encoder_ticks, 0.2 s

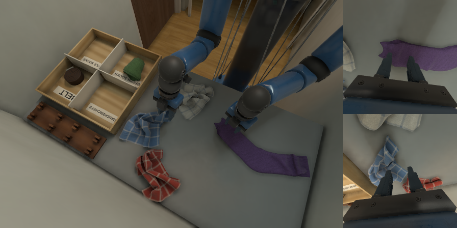R joints 9 -2 124 -1 -108 5, 442 -274 116, 24 -5 -97, 23 97 1, 39. L joints -38 3 108 -2 -110 9, 378 -12 60, 4 1 -100, 49 87 2, 39. Torso joints 656. Base. Camera 660 -139 731, -33 -17 -93, -36 93 -4
2146,2024,3460,2038,820,2101,39,1611,2088,3278,2028,798,2147,39,656,0,0,2048

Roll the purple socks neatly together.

2146,2024,3460,2038,820,2101,39,1593,2102,3244,2034,807,2133,39,656,0,0,2048
